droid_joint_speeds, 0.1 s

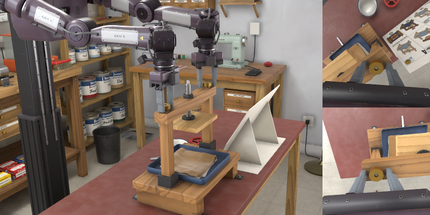R joints 61 -11 -7 30 68 -91 126, 665 -167 1089, 0 0 -100, 2 100 0, 46. L joints 70 1 -15 16 -73 -75 -147, 667 147 1088, 0 0 -100, 69 73 0, 45. Torso joints 942. Base. Camera 1296 -1240 1476, -49 82 -30, 86 51 -4

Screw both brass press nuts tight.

[-0.19, 0.40, -0.98, 0.73, 0.22, -1.02, -1.11, 0.59, -0.05, -0.08, 0.69, 0.35, -0.58, -0.75, 1.67, 0.59, -0.012, 0.000, 0.000, 0.00]
